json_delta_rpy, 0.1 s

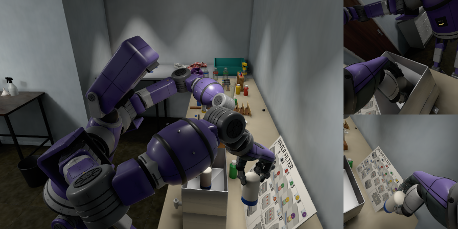R 566 -202 379, 0 0 -100, 87 49 0, 34, tips 15 23 124, 24 72 125, 6 72 125, -10 43 56. L 438 61 251, 0 0 -100, 43 90 0, 45, tips 15 -16 124, 24 -77 125, 7 -77 125, -10 -40 66. Base. Camera 460 -735 818, -17 89 -43, 98 17 -4

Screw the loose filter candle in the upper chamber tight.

{"right": {"grip": 0.20}, "left": {"rotation": {"roll": 0.0, "pitch": 0.0, "yaw": -1.4}, "grip": 0.37}}
